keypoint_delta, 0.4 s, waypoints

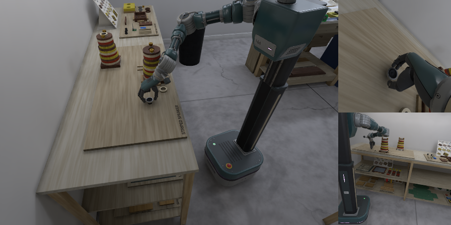R -118 678 778, -1 100 0, -98 -1 -18, 44, tips 15 17 124, 24 77 125, 6 76 125, -10 41 62, -22 39 56. Base. Camera 1584, -1 71 70, 100 1 0

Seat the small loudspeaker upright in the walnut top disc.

R500502500504500500495500498t500500500i500500500m500501500r500500502l501499502
